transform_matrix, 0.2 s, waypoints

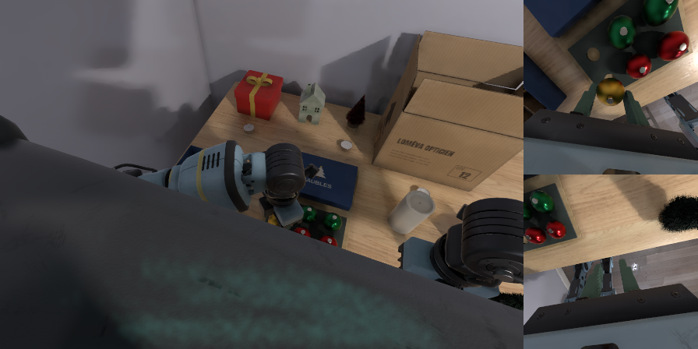R 275 -187 949, 0 -1 -100, 0 -100 1, 30. L 352 83 858, 1 0 -100, -70 -71 0, 47. Base. Head 21 54. Camera 82 26 1430, 54 20 -81, 35 -94 0
right matrix: 1.000 0.001 -0.003 0.275 0.001 -1.000 -0.006 -0.187 -0.003 0.006 -1.000 0.949; gripper: 0.030
left matrix: 0.710 -0.704 0.008 0.352 -0.704 -0.710 -0.004 0.083 0.008 -0.003 -1.000 0.858; gripper: 0.047
base: 0.000 0.000 0.000
head: 0.361 0.951

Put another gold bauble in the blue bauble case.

left matrix: 0.710 -0.704 0.005 0.353 -0.704 -0.710 -0.004 0.088 0.007 -0.001 -1.000 0.876; gripper: 0.045
head: 0.361 0.952
